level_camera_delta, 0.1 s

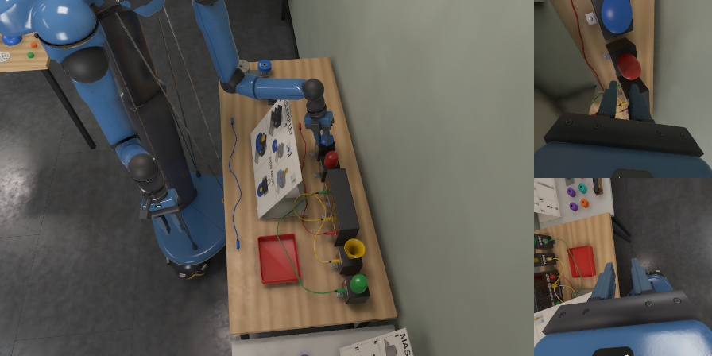R -278 1066 497, 23 90 -37, -97 19 -16, 30. L 209 1172 902, 25 94 -25, 90 -32 -31, 23. Base. Camera 1379, 0 85 53, 100 0 0

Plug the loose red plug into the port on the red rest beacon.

R500500499 L500500499500500500500 B470529499
